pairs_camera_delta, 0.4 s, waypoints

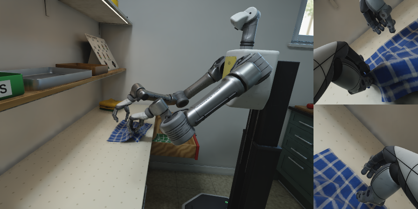R -239 103 1179, -6 96 26, -98 -1 -21, 40, tips 14 23 134, 25 78 135, 7 79 135, -11 79 132. L -140 160 1062, -27 92 29, 95 30 -7, 0, tips 18 -44 133, 24 -59 135, 6 -61 135, -11 -56 131. Base. Camera 1313, 7 -96 -26

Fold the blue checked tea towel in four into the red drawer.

R: position x=-14 y=+3 z=-11 rotation rx=-0.1 ry=+0.5 rz=+0.1 grip=-1 thumb thumb_x=+0 thumb_y=+0 thumb_z=+0 index index_x=+0 index_y=+0 index_z=+0 | L: position x=-1 y=+1 z=+1 rotation rx=+0.3 ry=-0.4 rz=+3.4 grip=-1 thumb thumb_x=+0 thumb_y=-6 thumb_z=-2 index index_x=-1 index_y=+5 index_z=-2 middle middle_x=+0 middle_y=+2 middle_z=-1 ring ring_x=+0 ring_y=-1 ring_z=+0 | base forward=+0 left=+0 turn_left=+0.0
